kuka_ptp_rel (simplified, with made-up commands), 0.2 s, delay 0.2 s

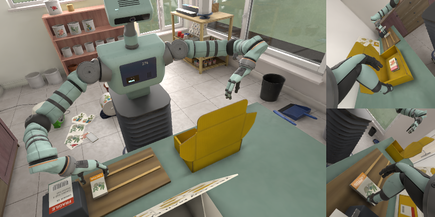R joints 43 65 -16 87 140 -110 -34, 500 -330 860, 0 1 -100, -2 100 1, 64, tips 13 1 105, 18 78 105, 3 78 106. L joints 42 83 -9 106 143 -91 -11, 472 299 994, 3 -8 -100, -34 94 -9, 53, tips 13 -7 104, 18 -72 105, 4 -72 105. Torso joints 173. Base. Camera 1004 -216 1467, -75 27 -60, 41 91 -9

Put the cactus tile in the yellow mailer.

R: PTP_REL {A1 -1.47, A2 -1.90, A3 0.02, A4 -1.10, A5 -2.62, A6 1.21, A7 -2.38}
R: GRIP(64.0)
L: PTP_REL {A1 -0.12, A2 0.05, A3 0.10, A4 0.04, A5 0.04, A6 0.03, A7 -0.04}
L: GRIP(53.3)
